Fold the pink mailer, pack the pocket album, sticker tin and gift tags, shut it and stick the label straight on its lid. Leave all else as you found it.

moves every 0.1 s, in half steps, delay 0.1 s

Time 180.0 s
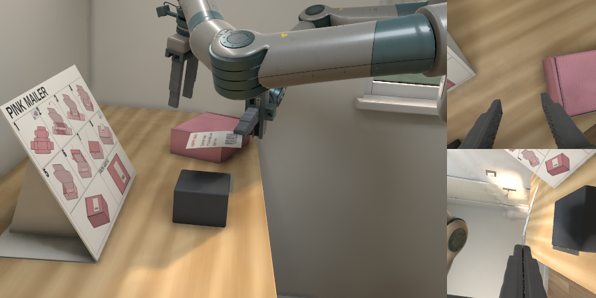C519 R516581509471515406505599514000e574529634 L480578559491597521540484590060e514538467

R499492638494512501500e552476574 L521488575503500499500
R499494635494512501500e554474571 L520488572
R499492635494510501500e553466565 L520488572
R501494636494510501500e555472562 L522490573
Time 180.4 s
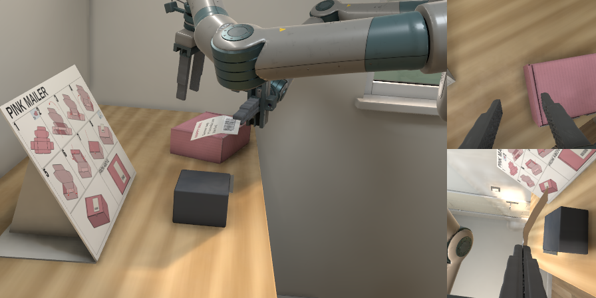C519 R515580534464511408505599510000e584526649 L483576573491597522540483590060e514536479

R499492638494510501500e556474557 L521490575502500501500
R498492637494512501500e556478553 L521488575
R499494635494512501500 L522490573504502500500
R499496635494512501500 L520490572
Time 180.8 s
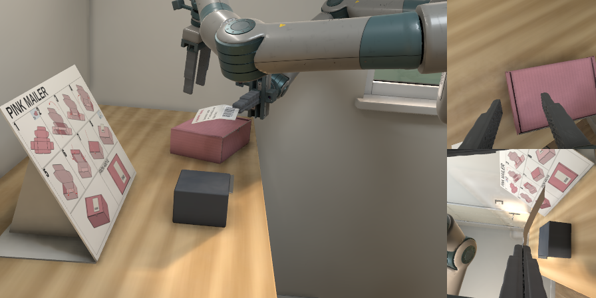C519 R515579559457508410505600507000e595521660 L487575586491597523540483590060e515534491

R499498635494510501500e560506543 L520488572
R499498635496512502500e558508540 L520488572
R499498635496512502500e552510534 L520488572503500499500
R499500635494512501500 L520490572
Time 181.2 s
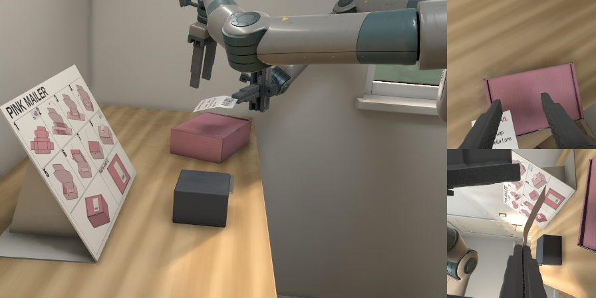C519 R514579583451505413504600503000e606520668 L490573600492597524540481590060e519532503

R497498634494512501500 L518494571
R498504629494512501500 L516502567
R498534603 L510522551502500501500
R500566571497506501500 L503540533
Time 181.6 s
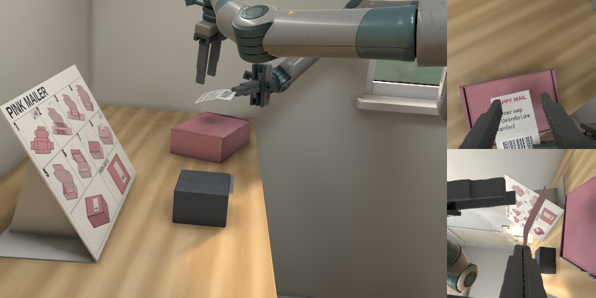C519 R514580607445502417504600500000e614521673 L493573613492597525540480589060e523529516

R500562533 L499538513
hold
L499504497
L503498495
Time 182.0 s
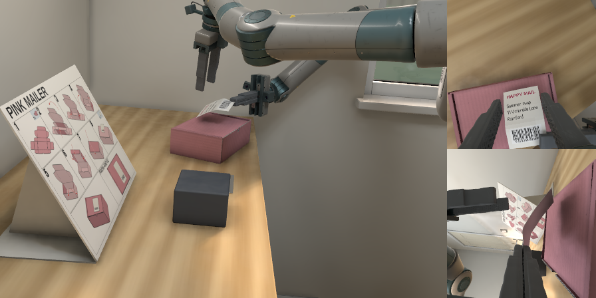C519 R514589614444501417503600498000e614529672 L492579616492596525540480589060e526531520

hold
R501498498
hold
L499498494
